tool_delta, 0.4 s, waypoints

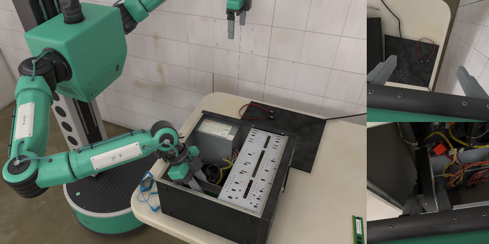R 8 769 576, 48 84 -24, 45 0 89, 25. L 165 529 1118, 0 100 0, 46 0 89, 110. Camera 915, -4 66 75, 100 7 0

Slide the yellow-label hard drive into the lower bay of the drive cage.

R490500504500499500475 L500500500500500500500
